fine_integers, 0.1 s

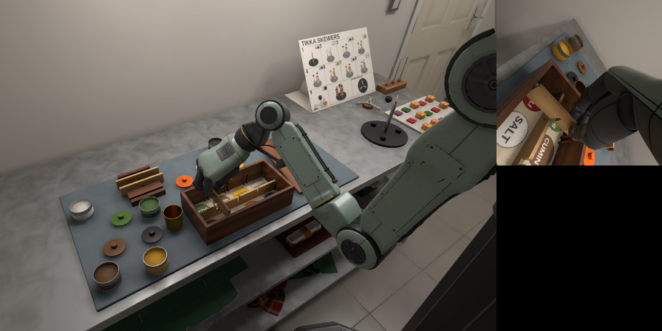R 539 -99 96, 30 -15 -94, 58 81 6, 1, tips 19 45 149, 31 65 150, 8 66 149, -14 52 67. Base. Camera 255 468 704, 24 -73 -64, -93 -35 5
53884,-9932,9581,8661,26679,-699,97,1928,4534,14853,3055,6514,14970,809,6567,14939,-1356,5214,6730,0,0,0

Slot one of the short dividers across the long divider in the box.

53945,-9854,8972,8658,26682,-695,19,2026,6037,14343,2873,5806,14748,749,5861,14614,-1355,5223,6733,0,0,3
